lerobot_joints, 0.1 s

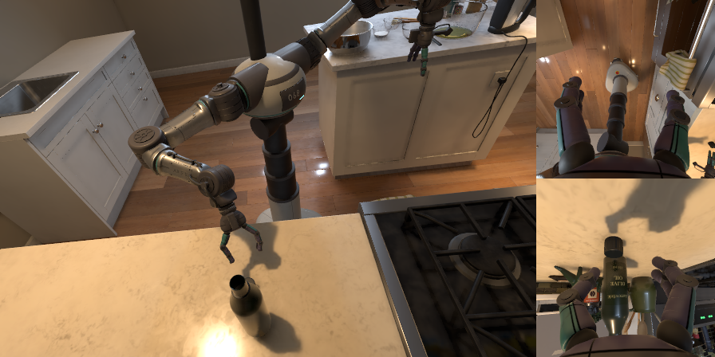R joints 99 100 77 115 -121 -57 -44, 325 -434 986, 59 -25 -77, 38 93 -1, 54, tips 0 -33 96, 8 32 97, -8 32 97. L joints 142 43 45 79 125 93 -27, 360 269 1134, 0 0 -100, 64 -76 0, 83, tips 0 50 96, 8 -49 97, -8 -49 97. Torso joints 359. Camera 628 -570 1513, -56 44 -70, 72 68 -14
{"right_j1.pos": 99.2, "right_j2.pos": 99.9, "right_j3.pos": 76.5, "right_j4.pos": 115.1, "right_j5.pos": -121.4, "right_j6.pos": -57.2, "right_j7.pos": -43.5, "right_grip.pos": 64, "right_thumb_x.pos": 0.0, "right_thumb_y.pos": -32.9, "right_thumb_z.pos": 96.2, "right_index_x.pos": 7.6, "right_index_y.pos": 31.9, "right_index_z.pos": 96.5, "right_middle_x.pos": -7.6, "right_middle_y.pos": 32.1, "right_middle_z.pos": 96.5, "left_j1.pos": 142.1, "left_j2.pos": 43.0, "left_j3.pos": 45.2, "left_j4.pos": 79.4, "left_j5.pos": 125.3, "left_j6.pos": 93.4, "left_j7.pos": -27.2, "left_grip.pos": 100, "left_thumb_x.pos": 0.0, "left_thumb_y.pos": 50.0, "left_thumb_z.pos": 96.0, "left_index_x.pos": 7.6, "left_index_y.pos": -49.3, "left_index_z.pos": 96.7, "left_middle_x.pos": -7.6, "left_middle_y.pos": -49.3, "left_middle_z.pos": 96.7, "t1.pos": 359.5}

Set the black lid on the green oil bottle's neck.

{"right_j1.pos": 98.6, "right_j2.pos": 102.1, "right_j3.pos": 75.1, "right_j4.pos": 115.1, "right_j5.pos": -124.4, "right_j6.pos": -53.7, "right_j7.pos": -41.5, "right_grip.pos": 65, "right_thumb_x.pos": 0.0, "right_thumb_y.pos": -33.1, "right_thumb_z.pos": 95.5, "right_index_x.pos": 7.6, "right_index_y.pos": 32.3, "right_index_z.pos": 96.6, "right_middle_x.pos": -7.6, "right_middle_y.pos": 31.8, "right_middle_z.pos": 96.5, "left_j1.pos": 142.1, "left_j2.pos": 43.0, "left_j3.pos": 45.1, "left_j4.pos": 79.4, "left_j5.pos": 125.3, "left_j6.pos": 93.4, "left_j7.pos": -27.2, "left_grip.pos": 100, "left_thumb_x.pos": 0.0, "left_thumb_y.pos": 50.0, "left_thumb_z.pos": 96.0, "left_index_x.pos": 7.6, "left_index_y.pos": -49.3, "left_index_z.pos": 96.7, "left_middle_x.pos": -7.6, "left_middle_y.pos": -49.3, "left_middle_z.pos": 96.7, "t1.pos": 359.5}
